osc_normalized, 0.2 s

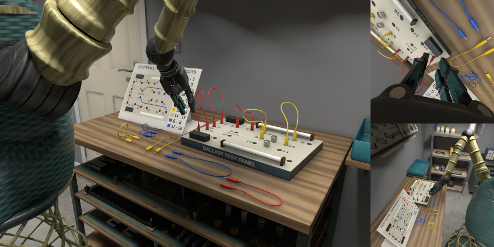R 567 -139 176, 51 3 -86, -51 82 -28, 26. Base. Camera -119 -817 441, 67 67 -33, 70 -71 -2

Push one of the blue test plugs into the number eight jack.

[-0.104, 0.044, -0.082, 0.056, 0.079, 0.456, 0.53, 0.000, 0.000, 0.000]
